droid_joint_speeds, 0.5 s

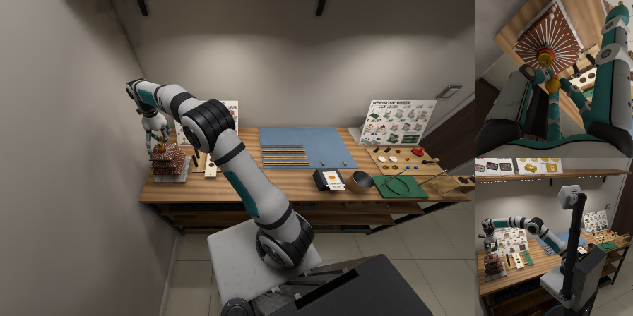R joints -27 43 61 2 74 136, 666 316 1129, 1 5 -100, -34 -94 -5, 16, tips 0 -15 146, 100 -33 140, 9 12 147, -10 14 146, -89 -29 145. Torso joints 746. Base. Camera 14 162 1685, 58 -22 -78, -35 -94 0

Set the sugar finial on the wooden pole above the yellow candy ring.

[-0.05, 0.04, -0.02, 0.01, -0.10, 0.04, 1.00, 0.000, 0.000, 0.000, 0.000, 0.000, 0.000, 0.000, 0.000, 0.000, 0.000, 0.000, 0.000, 0.000, 0.000, 0.000, 0.000, 0.000, 0.000, 0.000]
